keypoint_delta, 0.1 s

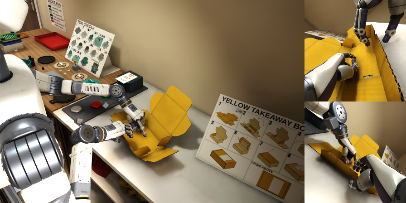R -88 731 725, 36 89 30, 68 -47 57, 35, tips 15 22 125, 21 72 125, 4 72 125, -12 72 122, -27 74 109. L -26 783 823, 21 96 -17, -75 27 61, 0, tips 33 -78 95, 29 -110 121, 5 -40 64, -10 -38 59, -22 -38 55. Base. Camera 1575, 4 59 81, 100 -6 0

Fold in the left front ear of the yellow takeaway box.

R501501501507496505493505493t500506500i500496501m500496501r500495500l500495500 L501506499495501504495502504t500500500i499510503m500500500r500500500l500500500 B500500500
